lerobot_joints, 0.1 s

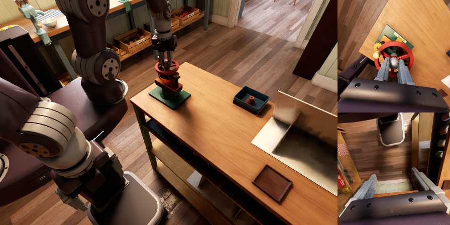R joints -38 -4 33 114 0 37 38, 285 -9 265, 0 0 -100, 0 100 0, 94. L joints 99 11 32 106 0 30 -164, 11 520 209, 0 0 -100, 91 42 0, 25. Torso joints 858. Base. Camera 535 -3 693, -48 46 -75, 75 66 -7
{"right_j1.pos": -38.3, "right_j2.pos": -4.0, "right_j3.pos": 32.7, "right_j4.pos": 113.9, "right_j5.pos": 0.0, "right_j6.pos": 37.5, "right_j7.pos": 38.3, "right_grip.pos": 100, "left_j1.pos": 98.5, "left_j2.pos": 11.3, "left_j3.pos": 32.3, "left_j4.pos": 105.8, "left_j5.pos": 0.3, "left_j6.pos": 30.5, "left_j7.pos": -163.9, "left_grip.pos": 27, "t1.pos": 858.2, "forward.pos": 0.0, "left.pos": 0.0, "turn_left.pos": 0.0}

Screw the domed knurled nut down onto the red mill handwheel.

{"right_j1.pos": -38.3, "right_j2.pos": -4.0, "right_j3.pos": 32.7, "right_j4.pos": 113.9, "right_j5.pos": 0.0, "right_j6.pos": 37.5, "right_j7.pos": 38.3, "right_grip.pos": 100, "left_j1.pos": 98.5, "left_j2.pos": 11.4, "left_j3.pos": 32.3, "left_j4.pos": 105.8, "left_j5.pos": 0.3, "left_j6.pos": 30.4, "left_j7.pos": -135.5, "left_grip.pos": 43, "t1.pos": 858.3, "forward.pos": 0.2, "left.pos": 0.1, "turn_left.pos": 0.0}
